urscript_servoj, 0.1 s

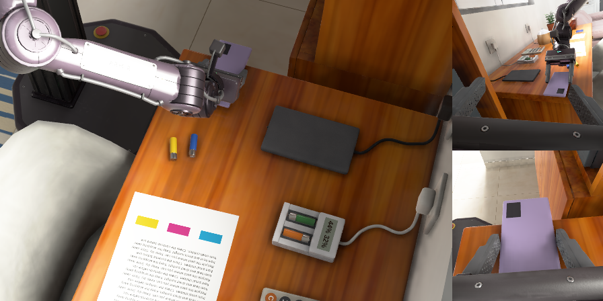R joints 39 53 -74 76 -44 30 -167, 434 -172 34, 0 79 -62, 100 0 0, 73. L joints 22 71 -80 110 19 32 -154, 393 107 190, 43 -90 -7, -86 -39 -33, 110. Torso joints 789. Camera 724 -1030 1333, -15 46 -88, 95 32 0
servoj([0.6833, 0.9193, -1.2975, 1.3236, -0.7709, 0.5211, -2.9063]) # right
rq_move(85) # right
servoj([0.3920, 1.2354, -1.4015, 1.9231, 0.3362, 0.5609, -2.6927]) # left
rq_move(0) # left
set_torso([0.789])

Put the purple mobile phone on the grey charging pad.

servoj([0.6476, 0.9892, -1.2222, 1.4280, -0.7256, 0.4756, -2.7858]) # right
rq_move(108) # right
